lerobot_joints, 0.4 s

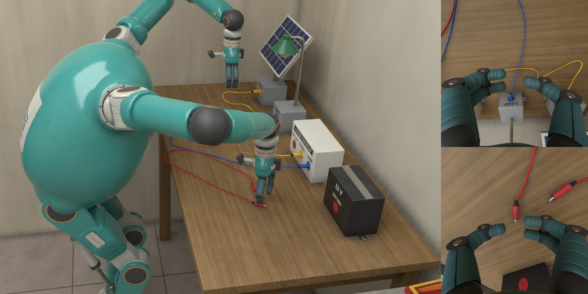R joints 121 91 -109 120 93 -66 -10, 444 -321 38, 5 -3 -100, 48 88 0, 27, tips 0 -22 129, 12 21 130, -12 21 130. L joints 143 73 -106 114 -65 77 146, 453 177 173, 1 0 -100, 11 99 0, 26, tips 0 22 130, 12 -21 130, -12 -21 131. Torso joints 397. Base. Camera 8 -1537 952, 21 84 -51, 98 -21 5
{"right_j1.pos": 121.4, "right_j2.pos": 91.2, "right_j3.pos": -108.8, "right_j4.pos": 120.0, "right_j5.pos": 93.0, "right_j6.pos": -66.2, "right_j7.pos": -9.9, "right_grip.pos": 21, "right_thumb_x.pos": 0.0, "right_thumb_y.pos": -22.2, "right_thumb_z.pos": 129.3, "right_index_x.pos": 11.5, "right_index_y.pos": 21.4, "right_index_z.pos": 130.2, "right_middle_x.pos": -11.5, "right_middle_y.pos": 21.5, "right_middle_z.pos": 130.3, "left_j1.pos": 143.0, "left_j2.pos": 73.2, "left_j3.pos": -106.2, "left_j4.pos": 114.2, "left_j5.pos": -65.1, "left_j6.pos": 76.8, "left_j7.pos": 146.2, "left_grip.pos": 21, "left_thumb_x.pos": 0.0, "left_thumb_y.pos": 22.3, "left_thumb_z.pos": 129.8, "left_index_x.pos": 11.5, "left_index_y.pos": -20.6, "left_index_z.pos": 130.3, "left_middle_x.pos": -11.5, "left_middle_y.pos": -20.9, "left_middle_z.pos": 130.8, "t1.pos": 397.3, "forward.pos": 0.0, "left.pos": 0.0, "turn_left.pos": 0.0}

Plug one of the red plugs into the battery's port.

{"right_j1.pos": 120.9, "right_j2.pos": 90.4, "right_j3.pos": -110.1, "right_j4.pos": 120.6, "right_j5.pos": 91.6, "right_j6.pos": -64.7, "right_j7.pos": -8.5, "right_grip.pos": 21, "right_thumb_x.pos": 0.0, "right_thumb_y.pos": -22.9, "right_thumb_z.pos": 129.2, "right_index_x.pos": 11.5, "right_index_y.pos": 21.3, "right_index_z.pos": 130.3, "right_middle_x.pos": -11.5, "right_middle_y.pos": 21.3, "right_middle_z.pos": 130.3, "left_j1.pos": 142.9, "left_j2.pos": 73.1, "left_j3.pos": -106.3, "left_j4.pos": 114.2, "left_j5.pos": -65.2, "left_j6.pos": 76.7, "left_j7.pos": 146.2, "left_grip.pos": 21, "left_thumb_x.pos": 0.0, "left_thumb_y.pos": 22.2, "left_thumb_z.pos": 129.8, "left_index_x.pos": 11.5, "left_index_y.pos": -21.1, "left_index_z.pos": 130.3, "left_middle_x.pos": -11.5, "left_middle_y.pos": -20.7, "left_middle_z.pos": 130.7, "t1.pos": 397.9, "forward.pos": 0.0, "left.pos": 0.0, "turn_left.pos": 0.0}
